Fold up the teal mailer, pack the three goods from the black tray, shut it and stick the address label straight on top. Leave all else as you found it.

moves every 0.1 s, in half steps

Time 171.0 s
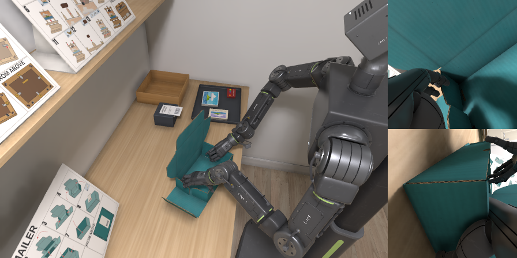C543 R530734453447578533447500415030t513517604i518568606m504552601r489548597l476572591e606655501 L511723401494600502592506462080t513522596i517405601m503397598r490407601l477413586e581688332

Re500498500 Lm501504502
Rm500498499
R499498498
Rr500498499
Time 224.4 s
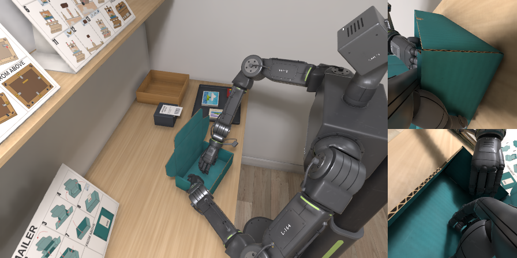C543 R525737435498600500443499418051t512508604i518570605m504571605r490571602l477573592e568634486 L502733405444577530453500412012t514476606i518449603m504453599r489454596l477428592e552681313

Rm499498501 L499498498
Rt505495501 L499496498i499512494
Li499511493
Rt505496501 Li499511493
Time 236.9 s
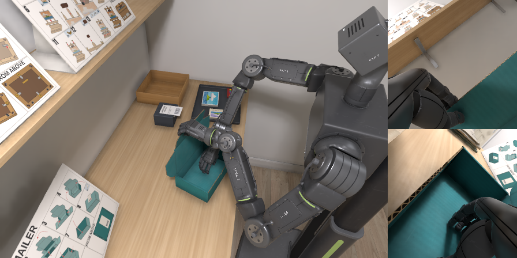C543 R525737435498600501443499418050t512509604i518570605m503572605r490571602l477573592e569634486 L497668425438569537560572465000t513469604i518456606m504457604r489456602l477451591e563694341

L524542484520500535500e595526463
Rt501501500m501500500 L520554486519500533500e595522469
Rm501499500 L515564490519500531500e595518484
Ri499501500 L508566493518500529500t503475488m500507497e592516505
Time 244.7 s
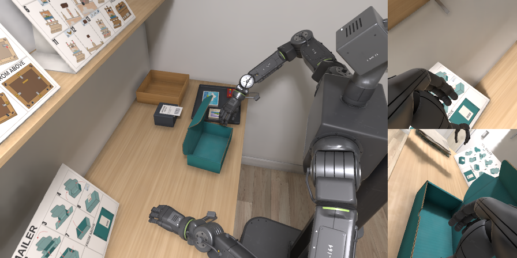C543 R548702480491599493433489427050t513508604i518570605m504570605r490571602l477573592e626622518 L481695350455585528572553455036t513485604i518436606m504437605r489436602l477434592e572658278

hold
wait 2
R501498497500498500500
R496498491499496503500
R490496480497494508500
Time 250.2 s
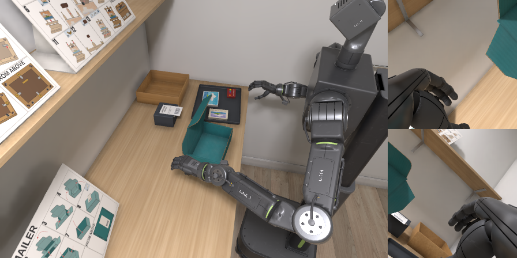C543 R583693526425564517438423515050t513508604i518570605m504570605r490571602l477573592e703674500 L495694403455585529571553453036t513485604i518436606m504437605r489436602l477434592e584658328

hold
hold
hold
hold
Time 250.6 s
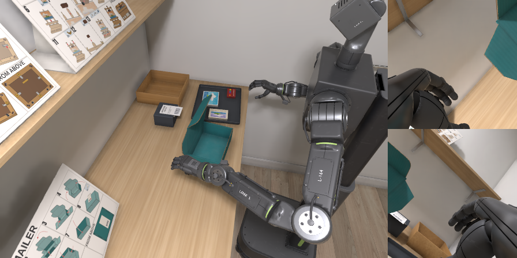C543 R583692525425564517437423515050t513508604i518570605m504570605r490571602l477573592e703674500 L494695402456585529571553454036t513485604i518436606m504437605r489436602l477434592e584658329

hold
Ri500501500
Rt500494501i500508499m500504500r500501500
Rt500481498i500522495m499515498r500509499l500504499
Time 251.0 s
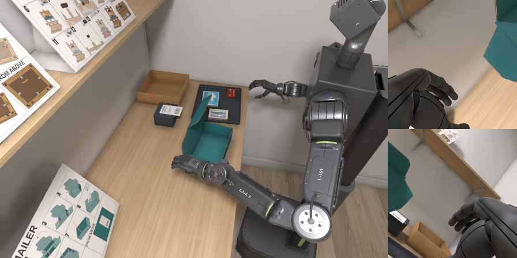C543 R584692526425564517438423515052t513507604i518572605m504571605r490571602l477573592e703674500 L495695403456585529571553454036t513485604i518436606m504437605r489436602l477434592e584658329

Rt500469492i500532489m500529493r500520497l499512495
Rt500470487i500531486m500534487r500530491l499521489
Rt499478486m500524489r500530488l498526482
Rt500489491i500510493l499518486
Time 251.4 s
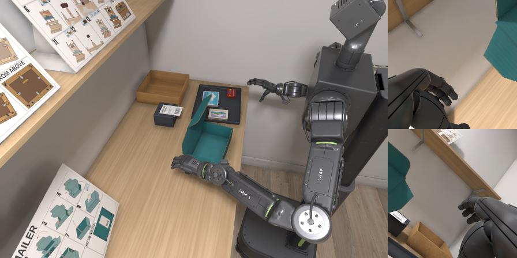C543 R584692525425564517437423515081t513474594i518607592m503605595r490599595l476593582e703674500 L495695403456585529571553454036t513485604i518436606m504437605r489436602l477434592e584658329

Rm500506496r500510493l499510491
Rt500498498i500501499r500505496l499505494
R494502507498500496500t500503502i500496503m500498502r500498502l500501500
R466512532496498484500i500497501m500498501r500497503
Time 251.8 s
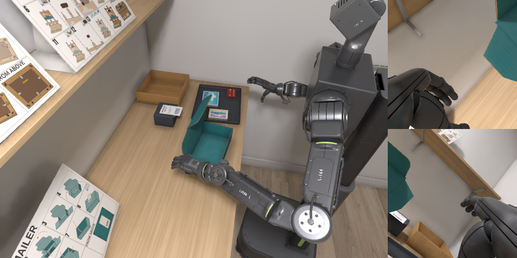C543 R583692526426565517437424515081t513469590i518609590m503610592r490610589l474604572e703674501 L495695403456585529571553454036t513485604i518436606m504437605r489436602l477434592e584658329

R433524558495496472500t500511507i500494504m500495502
R411530578495494461500t500502502i500500501m500499500
R404532586495494457500t500507505i500496503m500497502
R402532587494494455500t500496498i500500501m500500501
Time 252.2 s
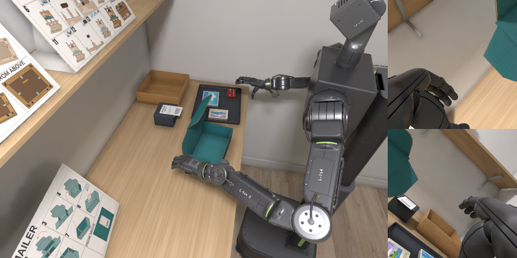C543 R570698536439578512423437515081t513476595i518606593m503606594r490606592l475602574e689671532 L495695403456585529571553454036t513485604i518436606m504437605r489436602l477434592e584658329

R404532586494494455500t500502501i500496502m500499501
R407532589494496455500t500496497i500501499m500501500
R409532592497496456500
R409532594495496457500
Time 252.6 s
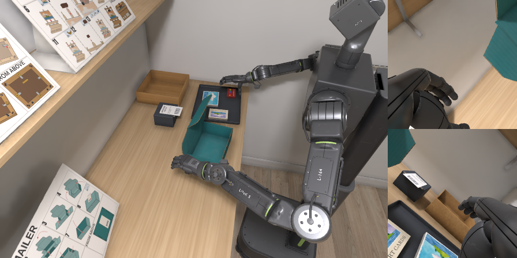C543 R554705550461592507409460514081t513474594i518604594m503606594r490606592l475602574e665660555 L494695403456585529571553454036t513485604i518436606m504437605r489436602l477434592e584658329

R408532591495494457500
R406536587493494457500t500499500
R409542577495494461500
R422560561495494467500
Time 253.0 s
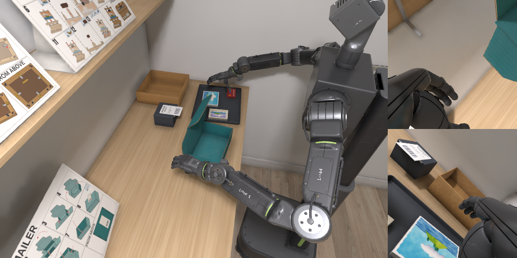C543 R539713566485599502402485513081t513473593i518605593m503606594r490606592l475602574e642657559 L495695403456585529571553454036t513485604i518436606m504437605r489436602l477434592e584658329

R440572543496494476500
R465556521
hold
hold
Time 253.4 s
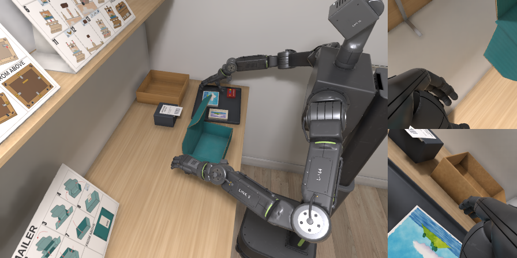C543 R532722572496600500401496511081t513473593i518605593m503606594r490606592l475602574e627660555 L494695403456585529571553454036t513485604i518436606m504437605r489436602l477434592e584658329

hold
hold
hold
R500500500
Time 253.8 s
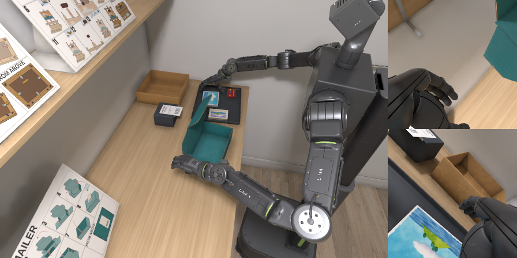C543 R532722572496600500401496511081t513473593i518605593m503606594r490606592l475602574e627661554 L495695403456585529571553454036t513485604i518436606m504437605r489436602l477434592e584658329

R500506500
R502532499
R502560499
R502570499
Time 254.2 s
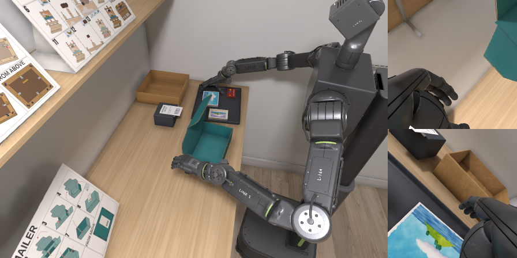C543 R532727572496600500401496510081t513473593i518605593m503606594r490606592l475602574e625663553 L495695403456585529571553454036t513485604i518436606m504437605r489436602l477434592e584658328

R502562499
R504546498
R502530499
R503518501
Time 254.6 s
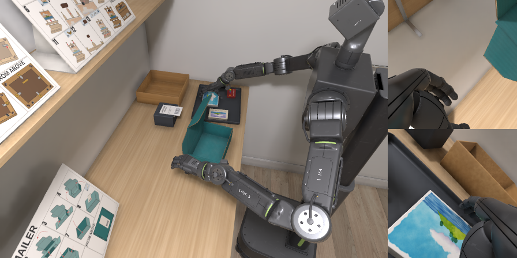C543 R532736572496600500401496510081t513473593i518605593m503606594r490606592l475602574e622666549 L494695403456585529571553454036t513485604i518436606m504437605r489436602l477434592e584658328

R503512501
R502506499
hold
hold
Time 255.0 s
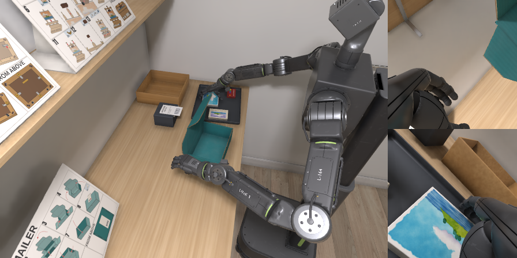C543 R532738572496600500401496511081t513473593i518605593m503606594r490606592l475602574e621667548 L495695403456585529571553454036t513485604i518436606m504437605r489436602l477434592e584658328

Ri500501499r500499501
Rt500505504i500497503m500495504r500494504l501497504
hold
Rr500494504l501496504
Ri500495503m500495503r500495503l501495505
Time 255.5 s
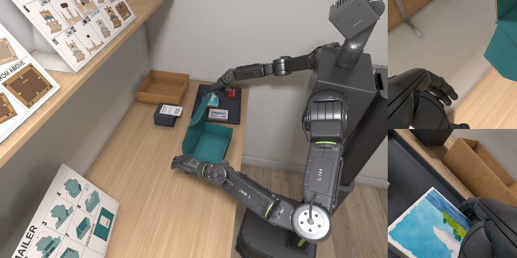C543 R532738572496600500401496511081t512477596i518602596m503601598r490600596l476597579e621667548 L495695403456585529571553454036t513485604i518436606m504437605r489436602l477434592e584658328

Rt500502501i500495504m500495504r500495503l500495504
Rt500502501i500495503m500495503r500495503l500495504
Rt500504502i500495503m500495503r500496503l500496503
Rt500505503i500493504m500494503r500496503l500496503
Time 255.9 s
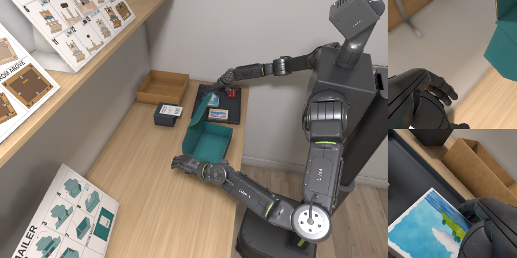C543 R532738572496600500401496511081t512479598i518596600m503597602r490595600l477592583e621667548 L495695403456585529571553454036t513485604i518436606m504437605r489436602l477434592e584658328

Rt500505503i500496503r500495503l500495504
Rt500505503i500495503m500494503r500494502l500495503
Rt500501500i500500499m500493503r500494501l500495503
Rt500500499i500500499m500493502r500499500l500496502
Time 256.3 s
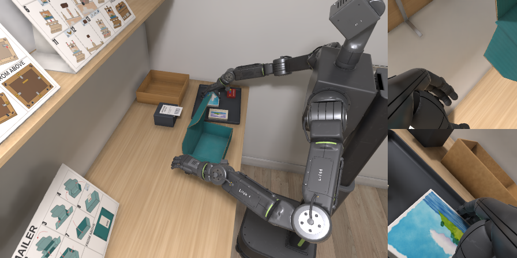C543 R531737572495600500401495510081t513479598i518594602m503594604r490591601l477584588e621667548 L495695403456585529571553454036t513485604i518436606m504437605r489436602l477434592e584658329

Rl500495502
Rm500492501r500502500l500495502
Ri500501499l500495502
Rm500494501l499495501
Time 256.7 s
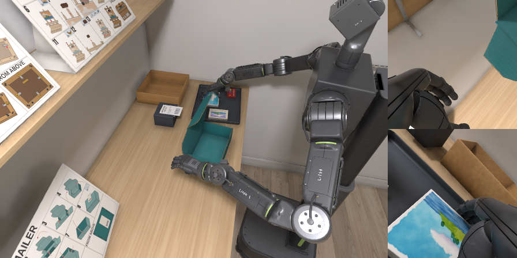C543 R531737572495600500401495510081t513479597i518595600m503592604r490593601l478576591e622667548 L495695403456585529571553454036t513485604i518436606m504437605r489436602l477434592e584658329

Ri500502499m500499500l499495501
Rt500511505i500496502m500497501r500497501l499512494
Rt501523507i500489504m500493501r500495501l499515493
Rt501532508i499484505m500490502r500494502l499514494
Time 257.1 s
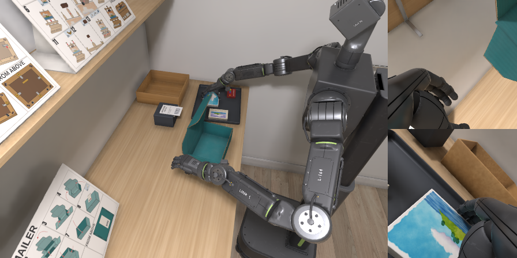C543 R532737572496600500401496510081t513483600i518594601m503593604r490593601l477584588e622667548 L495695403456585529571553454036t513485604i518436606m504437605r489436602l477434592e584658329

Rm500488502r500493502l499506497
Rt500527505i499485504
Rt499526504i500484504m500486501r500491502
hold
Rt498525504
hold
R502504499
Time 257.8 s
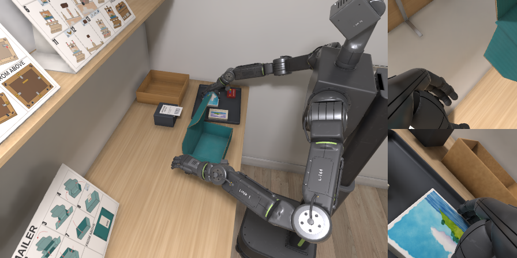C543 R532737572497600500401497510081t514485601i517594601m503593603r489593601l476587586e621666548 L495695403456585529571553454036t513485604i518436606m504437605r489436602l477434592e584658329

R502500499
R502492499t497524504m501486502r501492502
R502476499
R502456499
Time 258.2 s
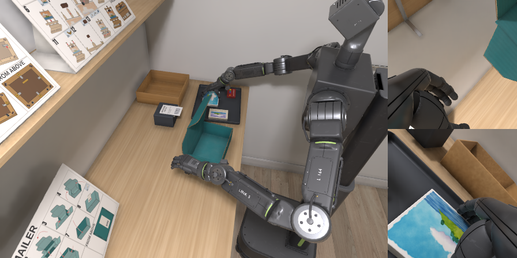C543 R532735572497600500401497510081t514485601i517594601m503593604r489593601l476587586e622666549 L494695403456585529571553454036t513485604i518436606m504437605r489436602l477434592e584658329

R502434499t496523504i500483505
R504416498
R508400488500502500500
R514398470t495522504i500483504
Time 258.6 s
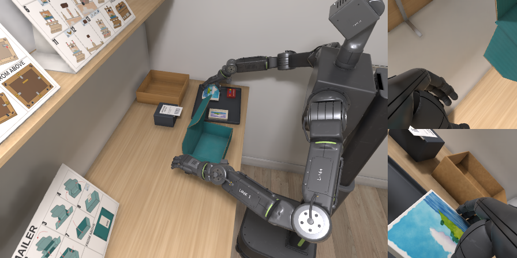C543 R532721571496600501401496511081t514485601i518594601m503593604r489593601l476587586e627661554 L495695403456585529571553454036t513485604i518436606m504437605r489436602l477434592e584658328

R528416438500504500500
R540442409
R549468390497506499500
R552482381497506499500
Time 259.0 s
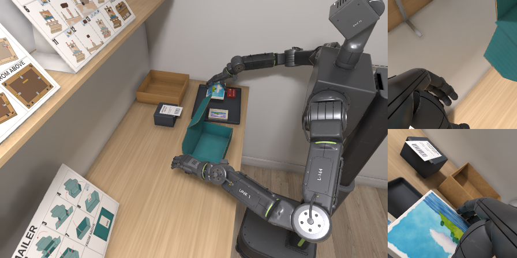C543 R538711556496600501401496514081t512484601i518593601m503592604r490592601l476587586e636658558 L495695403456585529571553454036t513485604i518436606m504437605r489436602l477434592e584658328

R550492377497506499500
R547494374498506501500t497522504i500485504r501492502
R541496375498506501500
R531496372499506498500
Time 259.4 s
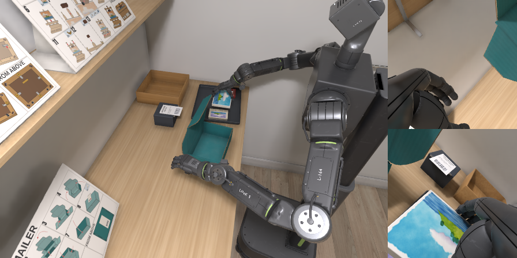C543 R546710535496600501402496518081t512484601i518593601m503592604r490592601l476587586e642662557 L495695403456585529571553454036t513485604i518436606m504437605r489436602l477434592e584658329

R521498370499506498500e474542470
R510498368499508498500e460550461
R497498369500508500500t497520504i499484504r500491503e446554449
R487500371500508500500e434558436
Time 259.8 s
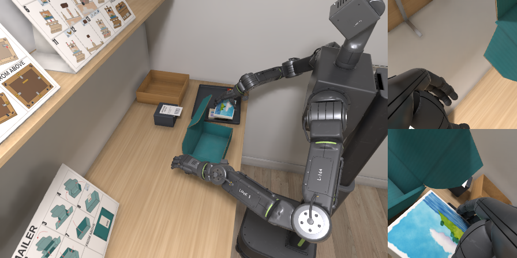C543 R546710513496600501403496522081t512484601i518593601m503592604r490592601l476587586e636670550 L495695403456585529571553454036t513485604i518436606m504437605r489436602l477434592e584658329

R476500371498508501500e424556428
R467500371498506501500t498519504r500489503e393510452
R459500372498506501500e349438481
R455504378500508500500e323388485
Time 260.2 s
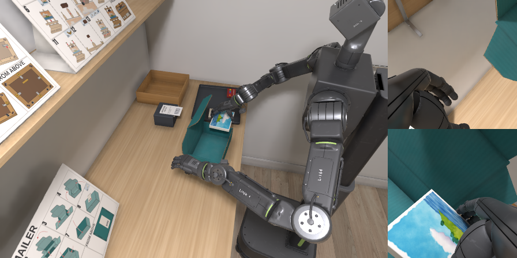C543 R540711490496600500404496526081t513484601i518593601m503592604r489592602l476587586e618673542 L495695403456585529571553454036t513485604i518436606m504437605r489436602l477434592e584658329

R451506388500508500500e326380462
R449506393502510499500e348400431
R446504392500508500500e374428407
R449502398500508500500e404454399
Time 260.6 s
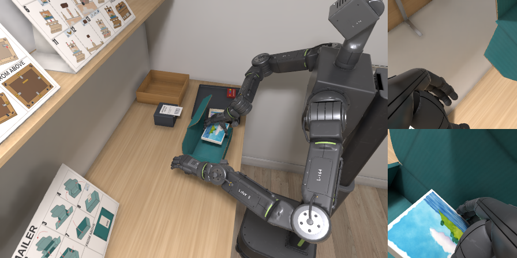C543 R530713471496600501405496532081t514484601i517593601m503592604r489592602l476587586e591656532 L494695403456585529571553454036t513485604i518436606m504437605r489436602l477434592e584658329

R466500430e443476426
hold
R499498492
hold
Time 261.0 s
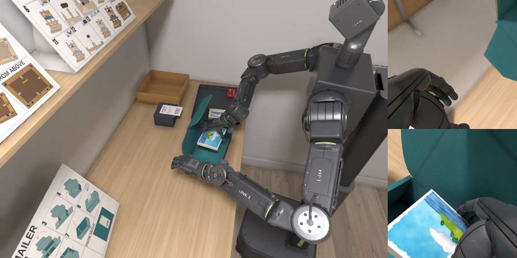C543 R527713464496600501406496533081t514484601i517593601m503592604r489592602l476587586e584653523 L494695403456585529571553454036t513485604i518436606m504437605r489436602l477434592e584658329

hold
R502502499
R502526499t495520504m501486502r501489503e494498490
R502554499e493504483
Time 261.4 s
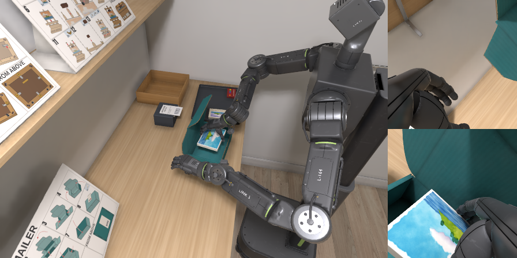C543 R527715464496600501406496533081t513484601i517593601m503592604r489592602l476587586e583653523 L494695403456585529571553454036t513485604i518436606m504437605r489436602l477434592e584658329

R503574501e498518479
R503582501e505532476
R503582501e513546475
R503580501e518550475
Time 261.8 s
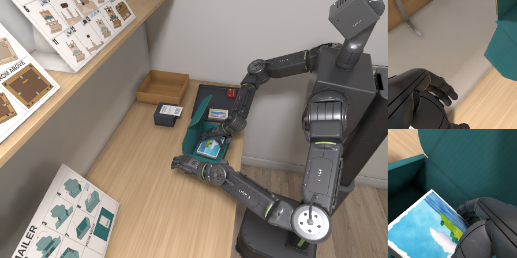C543 R527730464497600501406496533081t513484601i517593601m503592604r489592602l476587586e584657519 L494695403456585529571553454036t513485604i518436606m504437605r489436602l477434592e584658329

R504564500
R504544500
R504524500
R503514501
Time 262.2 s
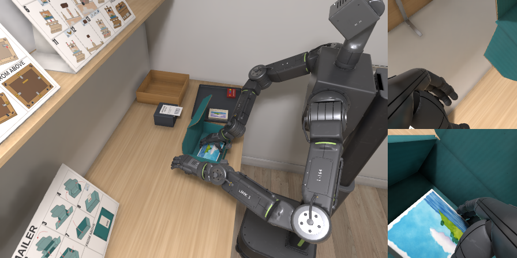C543 R527737464496600501406496533081t513484601i517593601m503592604r489591602l476587586e586663516 L494695403456585529571553454036t513485604i518436606m504437605r489436602l477434592e584658329

hold
Ri500483504r501488503
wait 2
Rt498510503i500492503m500493502r501494502
Rt500501500i500501500m500501500r500501500
Rt500499499i500501499m500501499r500501499l500501500
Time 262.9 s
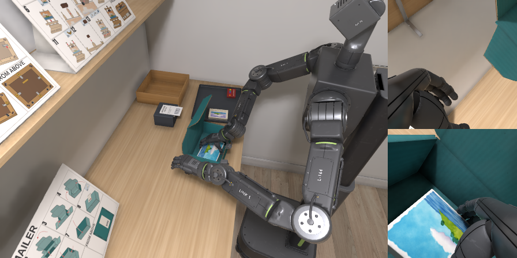C543 R527737463496600501406496533081t513483600i517595601m503593604r489593602l476587586e586663516 L495695403456585529571553454036t513485604i518436606m504437605r489436602l477434592e584658329

Rt500499499i500501499m500502499r500501499l500502499
Rt500498499i500501499m500502499r500502499l500503498
Rt500498498i500503498m500503498r500503498l499505497
Rt504493496i500508495m500508495r500509494l500509493
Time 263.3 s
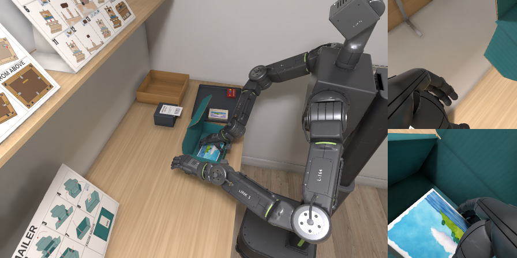C543 R527738463496600501406496533081t513480599i517597599m503596602r489595600l476590584e586663516 L494695403456585529571553454036t513485604i518436606m504437605r489436602l477434592e584658329

Rt503494496m500509494r500506495
Rt498496496i500504497m500505496r500505496
Rt496501499i500500501m500501499l500503497
Rt497503501i500498502
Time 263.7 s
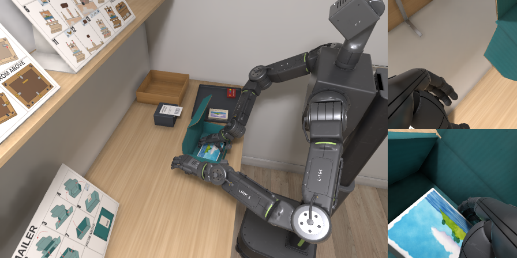C543 R527738464496600501406496533081t513476595i517602596m503602598r489601595l477596579e586663516 L494695403456585529571553454036t513485604i518436606m504437605r489436602l477434592e584658329

hold
R503494501
R503482501l499503498
R503458501
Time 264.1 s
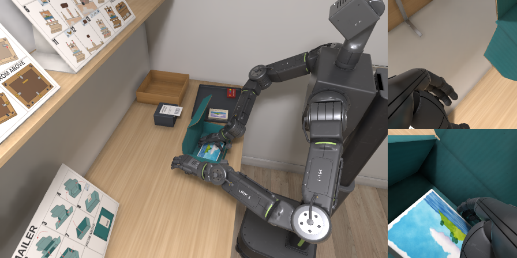C543 R527736464496600501406496533081t513478596i517601597m503601598r489602595l477597579e586663516 L494695403456585529571553454036t513485604i518436606m504437605r489436602l477434592e584658329

R503428501
R501402502e483452527
R501386502e479438528
R512398519502498499500e479422539
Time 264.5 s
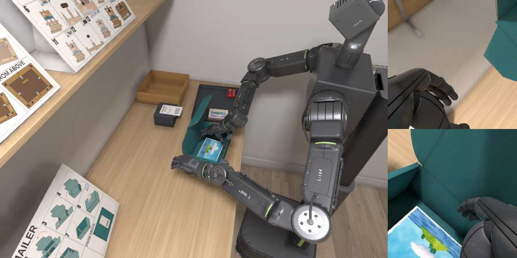C543 R527720464496600501406496533081t513478596i517601597m503601598r489602595l476598577e584656521 L494695403456585529571553454036t513485604i518436606m504437605r489436602l477434592e584658329

R531430554506496498500e504440561
R547462587509494496500
R556478607509492496500
R558484612509490496500
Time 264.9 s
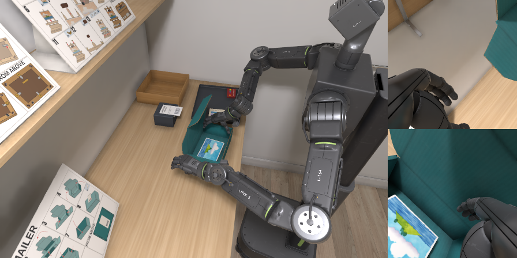C543 R534713478497600505404496529081t513478596i517601597m503601598r489602595l476598577e587648533 L494695403456585529571553454036t513485604i518436606m504437605r489436602l477434592e584658329

R556486613509490496500e564464590
R552488615512490497500e565458583
R547490617512490497500
R541492619511492495500
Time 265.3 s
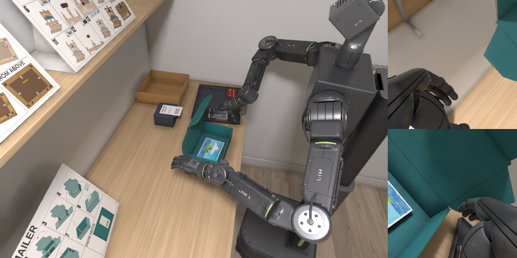C543 R543711497498599511403495523081t513478596i517601597m503601598r489602595l476598577e599641548 L494695403456585529571553454036t513485604i518436606m504437605r489436602l477434592e584658328

R536494622511492495500
R528498623511492495500e578464556
R521500622510490498500e577462550
R504504618510492498500
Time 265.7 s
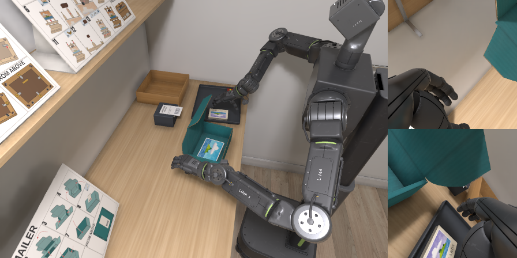C543 R547711518499599517402496517081t513478596i517601597m503601598r489602595l476598577e613635559 L495695403456585529571553454036t513485604i518436606m504437605r489436602l477434592e584658328

R484510611508492499500
R468534589
R466566560504498498500
R477574529
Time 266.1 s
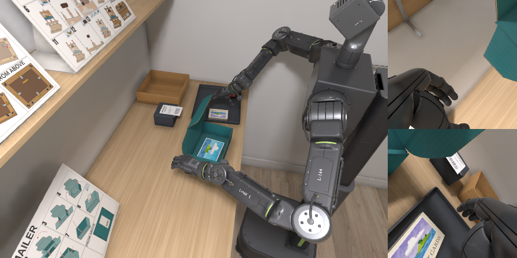C543 R542718533500598520401497514081t513478596i517601597m503601598r489602595l476598577e618635561 L495695403456585529571553454036t513485604i518436606m504437605r489436602l477434592e584658328

R489552509
hold
R501506497501500502500
hold
